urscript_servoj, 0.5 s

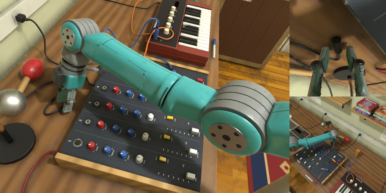R joints 23 56 36 19 -85 -73, 1078 -251 32, 22 26 -94, -75 66 0, 34. Camera 808 95 576, 6 -64 -77, -97 -23 12
servoj([0.4052, 0.9755, 0.6204, 0.3319, -1.4880, -1.2665])
rq_move(165)

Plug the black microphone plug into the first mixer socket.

servoj([0.4015, 0.9832, 0.5713, 0.3320, -1.4457, -1.2756])
